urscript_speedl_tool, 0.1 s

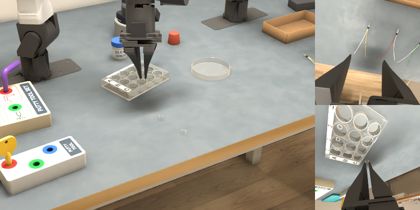R -21 534 962, 3 95 -32, 100 -4 -5, 8. L 417 474 1101, -2 100 2, 84 1 54, 75. Camera 1386, 1 54 84, 100 -2 0

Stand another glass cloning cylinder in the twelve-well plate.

speedl(in_tool([0.063, -0.123, -0.019, -0.21, -0.01, -0.43]), a=5) # right
rq_move(234) # right
speedl(in_tool([0.000, 0.000, 0.000, 0.00, 0.00, 0.00]), a=5) # left
rq_move(0) # left
